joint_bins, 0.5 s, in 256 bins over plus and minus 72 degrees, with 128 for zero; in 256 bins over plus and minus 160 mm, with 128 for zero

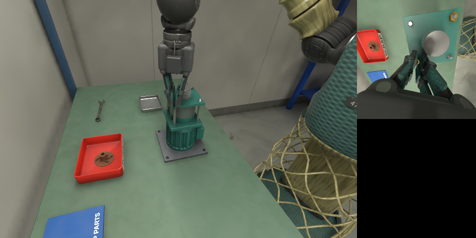R joints 143 36 33 111 -54 -62 -12, 687 -225 983, 0 1 -100, -83 55 1, 8. Torso joints 549. Camera 869 151 1234, -37 -70 -61, -90 43 5

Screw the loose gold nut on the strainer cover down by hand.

138 110 108 128 150 143 221 0 128
